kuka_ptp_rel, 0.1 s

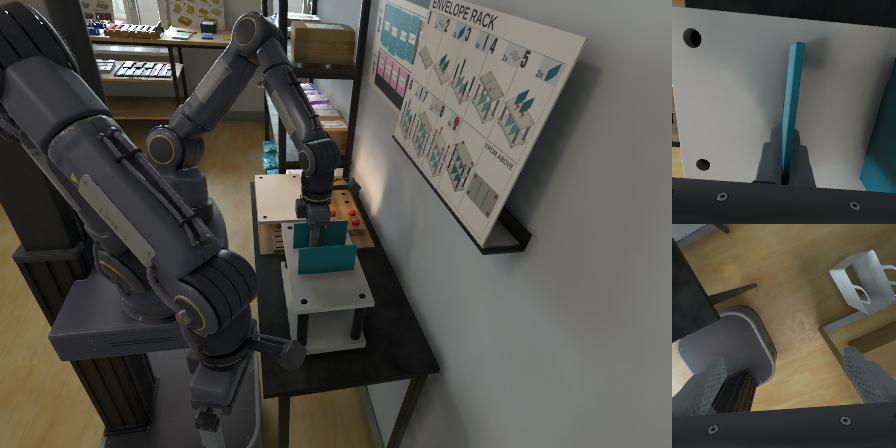R joints 39 -10 -11 121 -18 54 -22, 208 -450 241, 0 0 -100, -33 -94 0, 110. L joints -24 44 20 101 -35 57 66, 386 -39 189, 0 0 -100, 2 -100 0, 3. Torso joints 517. Base. Camera 250 -751 772, 21 78 -59, 98 -19 9

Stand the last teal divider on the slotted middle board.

L: GRIP(40.3)
